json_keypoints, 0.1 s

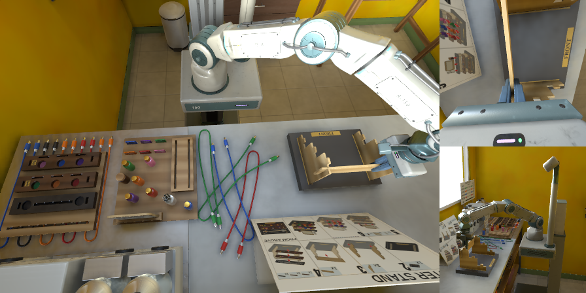R 511 512 148, 1 -1 -100, -100 -1 -1, 6. Base. Camera 669 1 740, -40 3 -92, 6 100 1
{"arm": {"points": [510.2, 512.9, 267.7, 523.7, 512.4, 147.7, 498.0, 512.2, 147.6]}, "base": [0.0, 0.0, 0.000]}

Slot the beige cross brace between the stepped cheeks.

{"arm": {"points": [510.4, 512.4, 265.4, 520.9, 512.2, 145.5, 500.9, 512.1, 145.4]}}
